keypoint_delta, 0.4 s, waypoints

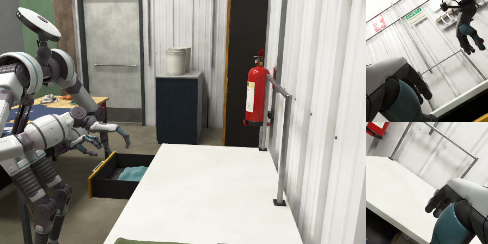R -328 560 1577, 38 93 -2, 93 -38 -4, 81, tips 21 8 153, 30 108 155, 6 109 154. L -517 676 1855, 87 46 -18, -45 89 9, 31, tips 22 -32 153, 30 -84 155, 5 -84 155. Base. Camera 1502, 0 26 97, 100 0 0

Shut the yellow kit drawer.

R508491485499503501506497501t500500500i500500500m500499500 L477552491522470496508464499t500500500i500500500 B500500500
